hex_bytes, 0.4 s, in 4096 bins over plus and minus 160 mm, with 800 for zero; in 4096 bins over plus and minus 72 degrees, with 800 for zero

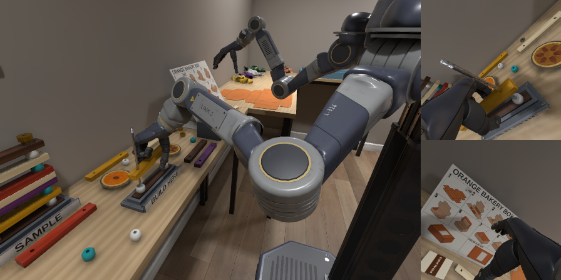R 80 159 1123, -8 99 7, -91 -10 41, 96, tips 15 -12 123, 21 106 124, 4 106 125, -13 107 122, -28 104 102. L -155 337 522, -3 99 -12, 95 -1 -31, 35, tips 15 -22 124, 24 -72 125, 6 -72 125, -10 -41 66, -21 -39 59. Base. Camera 412, 1 44 90, 100 -2 0

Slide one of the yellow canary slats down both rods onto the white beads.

8047FC7FC8008008000008008008008008008008008008008008008008008008008227FE74980389881DA2E800800800800800800800800800800800800800800800800800800
